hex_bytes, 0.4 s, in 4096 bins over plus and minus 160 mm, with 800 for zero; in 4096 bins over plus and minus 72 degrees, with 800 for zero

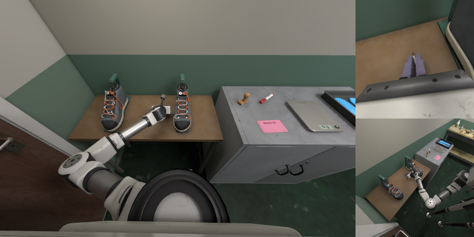R -101 587 588, 0 57 82, 100 0 -1, 8. Base. Camera 602, 0 77 63, 100 0 0

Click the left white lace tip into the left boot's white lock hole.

8A77F279A7FD7CB800FFF800800800
